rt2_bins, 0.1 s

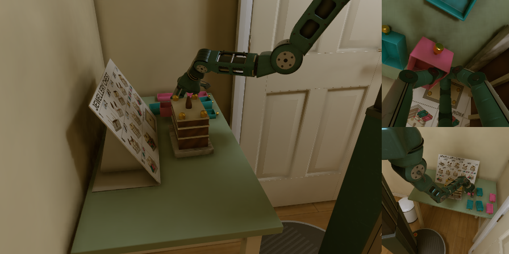R 526 285 865, 21 37 -91, -86 50 0, 0, tips 0 -10 151, 5 3 151, -5 3 150. Base. Camera -321 776 1331, 73 -48 -49, -55 -83 -1

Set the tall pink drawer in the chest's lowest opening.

0 128 127 139 128 128 128 182 128 128 128 128 128 128 128 128 128 128 128 128
